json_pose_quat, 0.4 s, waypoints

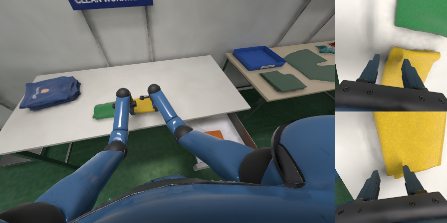R 653 -42 879, 20 0 -98, 98 -2 20, 52. L 657 134 878, 20 -1 -98, 98 -2 20, 49. Base. Head -12 55. Camera 101 -15 1596, 56 -12 -82, -21 -98 0
{"right": {"position": [0.653, -0.042, 0.879], "rotation": [0.071, 0.711, 0.696, 0.071], "gripper": 0.052}, "left": {"position": [0.657, 0.134, 0.878], "rotation": [0.072, 0.711, 0.696, 0.069], "gripper": 0.049}, "base": [0.000, 0.000, 0.000], "head": [-0.211, 0.961]}

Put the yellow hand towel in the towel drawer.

{"right": {"position": [0.663, -0.042, 0.847], "rotation": [0.071, 0.722, 0.685, 0.069]}, "left": {"position": [0.674, 0.132, 0.848], "rotation": [0.072, 0.722, 0.685, 0.068]}}
